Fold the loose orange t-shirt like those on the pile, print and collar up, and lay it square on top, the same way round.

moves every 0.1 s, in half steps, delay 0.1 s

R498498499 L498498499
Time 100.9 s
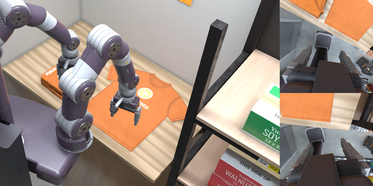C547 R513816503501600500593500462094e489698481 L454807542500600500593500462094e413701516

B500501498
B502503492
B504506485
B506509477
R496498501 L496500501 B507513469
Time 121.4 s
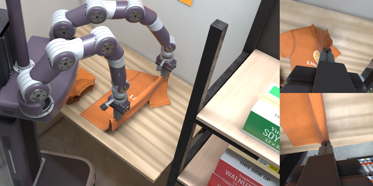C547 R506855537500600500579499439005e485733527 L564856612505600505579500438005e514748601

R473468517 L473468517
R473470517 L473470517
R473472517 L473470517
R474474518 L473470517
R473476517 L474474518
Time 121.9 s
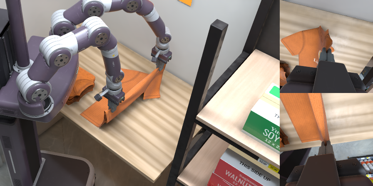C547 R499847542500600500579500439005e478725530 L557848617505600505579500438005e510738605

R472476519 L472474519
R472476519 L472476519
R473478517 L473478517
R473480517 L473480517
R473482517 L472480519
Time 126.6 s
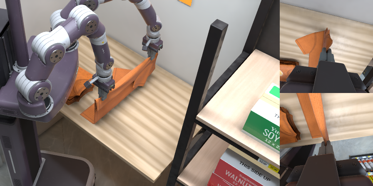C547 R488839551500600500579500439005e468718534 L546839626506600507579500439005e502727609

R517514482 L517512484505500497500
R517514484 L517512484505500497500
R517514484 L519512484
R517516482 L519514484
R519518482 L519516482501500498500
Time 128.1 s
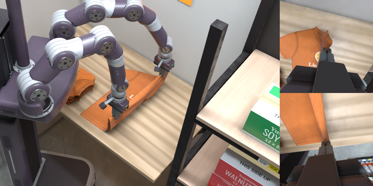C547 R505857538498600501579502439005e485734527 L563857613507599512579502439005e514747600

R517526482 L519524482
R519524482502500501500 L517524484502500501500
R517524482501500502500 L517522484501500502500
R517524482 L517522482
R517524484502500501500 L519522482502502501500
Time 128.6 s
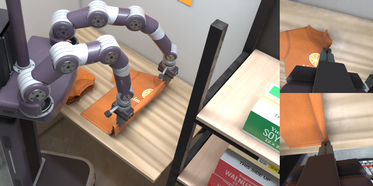C547 R511864533496600503579505439006e490741523 L569864609504599514579505439005e517757597

R517522484502500501500 L517524484502500501500
R517522484501500502500 L517522484502500501500
R517522484501500502500 L515522483501500502500
R514522485 L516520486
R512520487502500501500 L514520487502500501500
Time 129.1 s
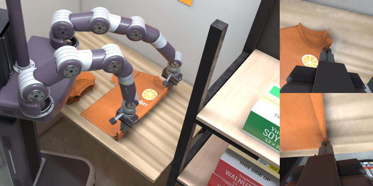C547 R516870529494600504579507439006e494749519 L574871604502599515579508439005e519768593

R511518489502500501500 L511518489502500501500
R509516488502500501500 L509514488502500501500
R509514490502500501500 L509512490
R508512492502500501500 L508512492502500501500
R506512491 L506512491
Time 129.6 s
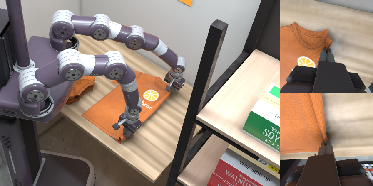C547 R519875527493600505579509439006e497754516 L577875602501599516579509439005e519780591

R506510491 L506510493
R504508493502500501500 L502508494e497530497
R501504496 Le499516498
hold
hold
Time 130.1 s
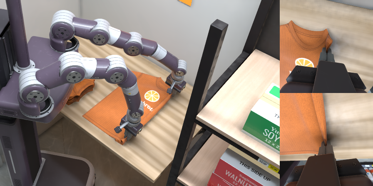C547 R521878526492599507579511439006e498758515 L579878601500599517579510439005e518788590

L496498499
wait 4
L496496499
hold
hold
R501500496498500499506 L501496496501500498506
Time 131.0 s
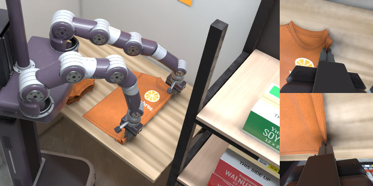C547 R521877526492599507579510439006e498758515 L579878601501599517579510439005e517788590

R506500493497500497517 L506496493499500498517
R506498491497500495500 L506496491497500497500
R506498491497500495511 L504496493497500495511
R504498493497500495500 L502496492497500495500
R503498495497500497511 L502496492497500495511
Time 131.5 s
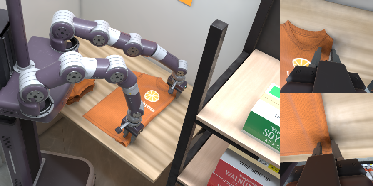C547 R523878524495600504579507439034e498758515 L581878599503599515579507439033e517789590

R503496497497500497500 L500496494497500497500
R501496496497500497504 L499494496497500497504
R501490496497500495500 L499488498497500495500
R499484496497500495504 L499482498499500496504
R499474498 L499472498499500498500
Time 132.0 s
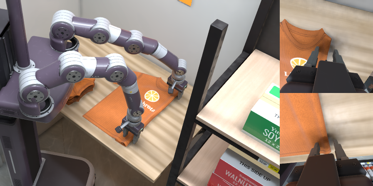C547 R524877523498600502579503439048e498756515 L582877598506599512579503439048e518785590

R499468498499500498504 L499466498499500498503
R501464498 L498462499499500498500
R500464500499500498500 L496462501
R493466504 L491464504498500499500
R483468510 L483466510496500501500
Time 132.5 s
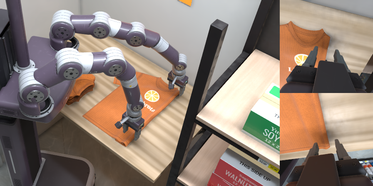C547 R524869523500600500579500439056e496749516 L582870598508599511579500439055e519774591

R473470517 L473468517495500503500
R464468526 L462466525497500503500
R456470532 L454468531497500503500
R451474535 L449470534495500505500
R451480535 L451478535495500505500
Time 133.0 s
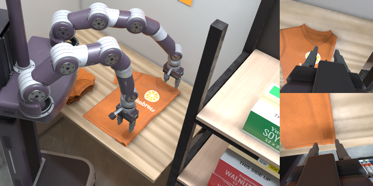C547 R517861529501600500579499439056e491740520 L575862604507599508579499439055e518759595

R454486531499500502500 L454486533497500505500
R457492530 L456492532
R459498528 L459496528497500503500
R460500527 L460498527497500503500
R462502527 L460500527497500503500
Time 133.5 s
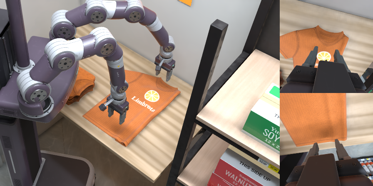C547 R504858538500600499579499439056e485736527 L562859613504600504579499439055e515750602

R462504527 L460502527497500503500
R460506527 L459504528497500503500
R460508527 L459508528497500503500
R460510527 L460512527
R460516527 L462514527498500501500
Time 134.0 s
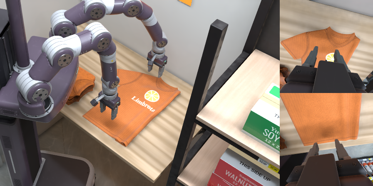C547 R495860546500600500579500439056e480736535 L552861621501600501579499439055e512748609

R462518525 L462516525497500503500
R477512515 L475510516
hold
R498498499
hold
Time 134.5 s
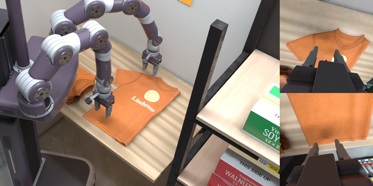C547 R489863550500600500579500439056e477739540 L547864626500600499579500439055e510749613

R496502499 L496500499
R493518502 L493516502
R488534505 L488534505
R488540505 L488540505
R489536503 L490536506
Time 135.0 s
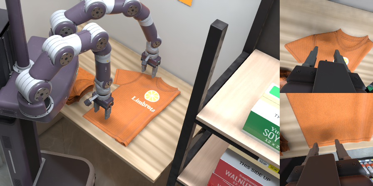C547 R487868551500600500579500439056e477743542 L545869626499600499579500439055e511752614

R491532502e498518506 L491532504e512524509
R493528502e500528506 L494526500
R496524501e504526507 L496524499
R498522499 L496522499
R499516498 L498518499
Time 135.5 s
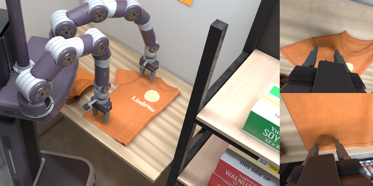C547 R486876552500600500579500439056e478751544 L544877627499600499579500439055e512758616

R499516498 L499516498
R498514499 L499514498
R496514499 L498512499
R497510497 L498508499
R499506498 L498506499
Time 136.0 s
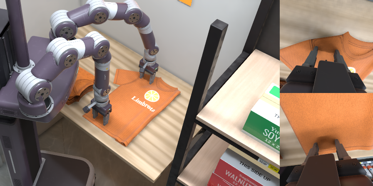C547 R486881552500600500579500439056e478755545 L544881627500600499579500439055e513763616

hold
hold
hold
R501506498500500500495 L499504498500500500496
R501506496500500500490 L501504496500500500490
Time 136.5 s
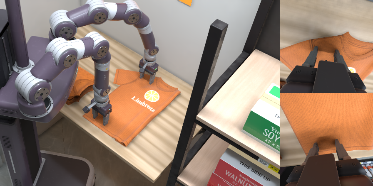C547 R486881552500600500579500439055e478756545 L544881627500600500579500439055e513764616

R502504494 L502506494
R502504494500500500495 L502504494500500500497
R504506493 L504504493
R504506493500500500496 L504504493500500500495
R504504493
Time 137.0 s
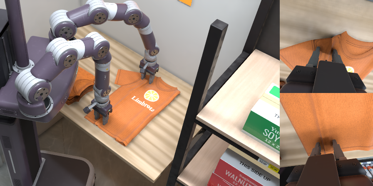C547 R487881552500600500579500439042e479756544 L545881627500600500579500439042e513764615

R502504492499500502495 L502504494500500500495
R502506492 L503504495
R502506494500500500495 L503504495500500500495
R502506492 L503504495
R504506493500500500496 L502504494500500500496
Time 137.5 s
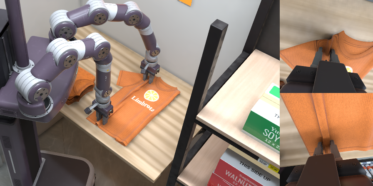C547 R488881551500600500579500439028e480756543 L546881626500600500579500439028e514764615

L502504494
R502506494500500500495 L502504494500500500495
R502506492 L503506495
R502504492498500499495 L502504494500500500495
R504506493 L502504492
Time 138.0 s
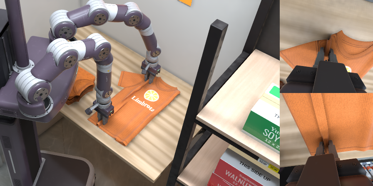C547 R489881550501600500579500439014e480756543 L548881625500600500579500439014e514765614

R504506493499500502493 L502506492500500500493
R504504493500500500493 L504506493500500500493
R502506492
L502504494
hold
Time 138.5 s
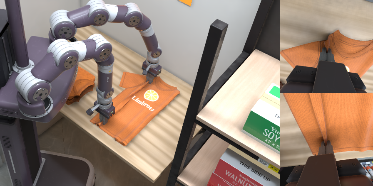C547 R491881549501600500579500439006e482756542 L548881624500600500579500439005e514765613

hold
R499506496
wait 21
R502492494 L501492496501500498500
R504480493 L503478495503500497500
R506472491 L506468493505500497500
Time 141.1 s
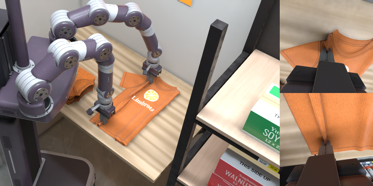C547 R491880549500600500579500439005e482755541 L549880624501600501579500439005e514764613

R506466491 L506464493505500497500
R506466491 L506464493503500497500
R508468492 L508464492
R511468490 L511466489
R514466487 L516466488
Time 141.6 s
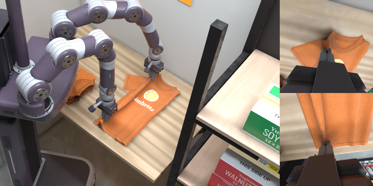C547 R493872547500600500579500439005e482748538 L551873622503600503579500439005e514756610

R514466485 L516464486
R517464484 L519462484
R519464482 L519462482
R522464481 L522462481
R524464481 L522464479
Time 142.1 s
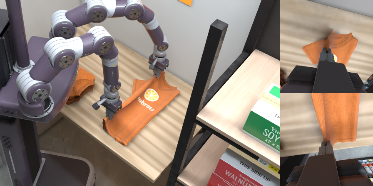C547 R498862543500600500579500439005e482740533 L557863618503600503579500439005e514750607

R524466480 L524466480
R524468480 L524466480
R524468480 L522466479
R522468481 L522466479
R520470480 L522470481
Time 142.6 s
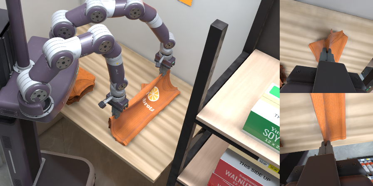C547 R505854538500600500579500439005e483733527 L563854613503600503579500439005e514747603

R521474483 L519472482
R519476482 L519474482
R519476482 L519474482
R519476482 L519476482
R519476484 L519476484
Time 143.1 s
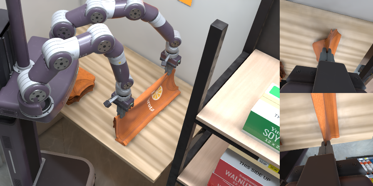C547 R511847533500600500579500439005e483728522 L569847608503600503579500439005e515745600

R519478484 L517478484
R519478484 L517478482
R519480482 L517478482
R517480482 L519480484
R517482482 L519480484
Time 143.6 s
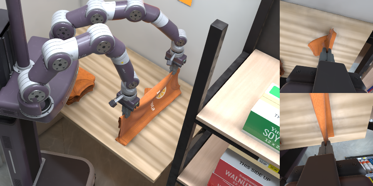C547 R516842529500600500579500439005e484725518 L574842604503600503579500439005e516745597

R517482484 L517482484
R516486486 L515484483
R509490490 L509488490501500498500
R502496494
hold
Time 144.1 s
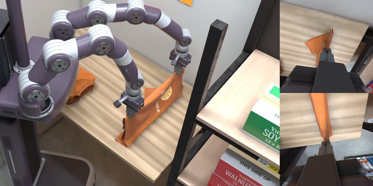C547 R520838526500600500579500439005e484723515 L579839601503600504579500439005e517747595

L496498499
hold
hold
hold
hold
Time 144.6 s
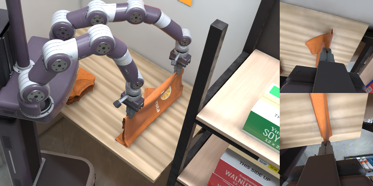C547 R520838526500600499579499439005e484723515 L578839601503600503579499439005e517747595

hold
hold
hold
hold
hold
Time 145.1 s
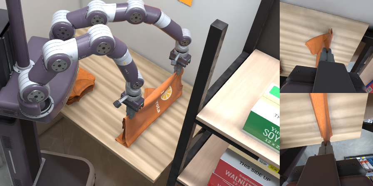C547 R520838526500600499579499439005e484723515 L578839601503600503579499439005e517746595

hold
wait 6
R491502504499500498500 L491502502496500499500
R485506508495500495500 L485506508493500496500
R480510511494500492500 L480508511491500495500
R480512511494500492500 L480508513491500494500
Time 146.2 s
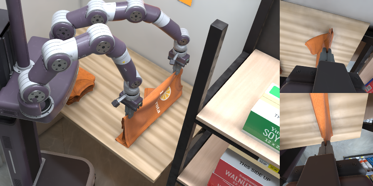C547 R519839527502600498579497439005e483723516 L577840602504600501579497439005e516746596

R481512509494500492500 L480512511491500495500
R483512510496500493500 L482510512493500496500
R482514512497500495500 L483512510495500497500
R480514511497500495500 L480512511495500495500
R478514511497500495500 L480516511495500497500
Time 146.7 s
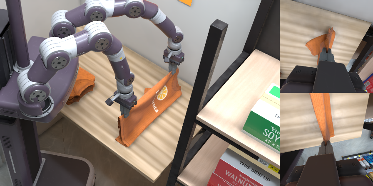C547 R515843531509599493579489439005e481725521 L573844606509599493579489439005e514743601

R478516511497500495500e497512520 L480516511497500497500
R480518511497500497500e499514518 L478518511497500497500
R480520511499500498500e499516520 L480518511
R478522513499500498500e493520517 L480520513499500498500e500506506
R478522513499500498500 L478520513499500496500
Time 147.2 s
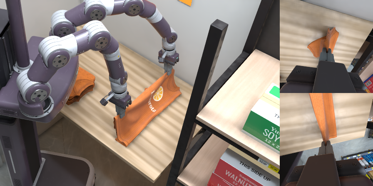C547 R510849534512599490578485439005e480728526 L568849609512599490578485439005e513743604

R477524510499500498500 L478522513
R478524511499500498500 L480522513499500498500
R478524511499500498500 L478524513499500498500
R478524513499500498500 L478524513
R478522513499500498500 L480520511499500498500
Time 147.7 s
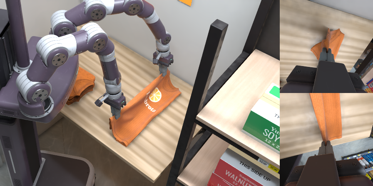C547 R505855538514598489578482439005e477734530 L563856613514598489578482440005e512745608

R478522511 L478522511
R478524511 L480522513
R480524511501500498500 L480524513501500498500
R480524511499498498500 L480524513
R478524513 L478524513499500498500
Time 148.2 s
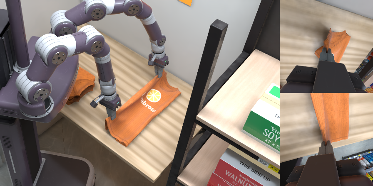C547 R500862542515598488577480440005e473740534 L558862617515598488577481440005e512748612

R478526513 L478524513
R478526511 L478524513
R478524511 L480524511
R480522511501500498500 L482522512
R483520510 L483518510
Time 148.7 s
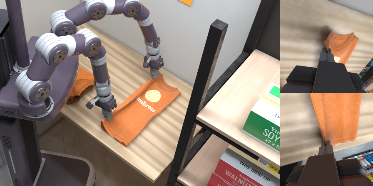C547 R495869545516598487578480440005e470747538 L554869620516598487577480440005e511753615

R483520508 L481518509
R484518506500500500500 L483518508
R485516508 L485516508
R486514507 L488514507
R488514505 L488512507
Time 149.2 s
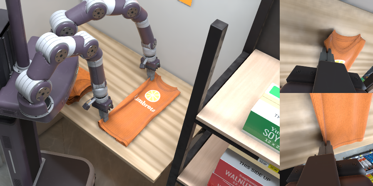C547 R492874548517598487577479440005e468752540 L550875623516598487577480440005e510757618

R488512505 L488510505
R490510506 L491508504
R493506502 L493506502
hold
hold
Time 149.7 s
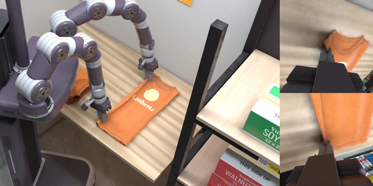C547 R490877550517598487577479440005e466755542 L548878625516598487577480440005e509760619

hold
R494498500500500500506 L494496500500500500506
R488498505502500501517 L491496504500500500517
R488498507501500502500 L488498505
R488498505501500502511 L488498505501500502512
R491498504501500502500 L490496506503500503500
